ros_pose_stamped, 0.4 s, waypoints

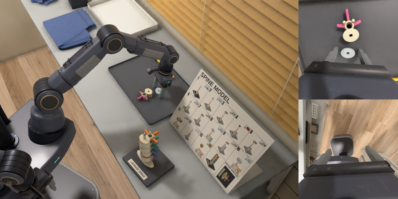R 370 -151 1043, 0 0 -100, 0 -100 0, 110. L 330 625 799, -14 -20 -97, -81 58 0, 65. Base. Camera 866 -298 1981, -35 55 -76, 85 53 -1
right_pose: {position: {x: 0.3695, y: -0.1507, z: 1.0426}, orientation: {x: 1.000, y: 0.000, z: -0.001, w: 0.001}}
right_gripper: {position: 0.1100}
left_pose: {position: {x: 0.3295, y: 0.6246, z: 0.7994}, orientation: {x: 0.453, y: -0.883, z: 0.056, w: 0.110}}
left_gripper: {position: 0.0648}
base: {forward: 0.0000, left: 0.0000, turn_left: 0.000}

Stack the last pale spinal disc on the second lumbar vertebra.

right_pose: {position: {x: 0.3696, y: -0.1508, z: 1.0425}, orientation: {x: 1.000, y: 0.000, z: 0.000, w: 0.000}}
left_pose: {position: {x: 0.3298, y: 0.6244, z: 0.7998}, orientation: {x: 0.453, y: -0.883, z: 0.056, w: 0.110}}
left_gripper: {position: 0.0588}
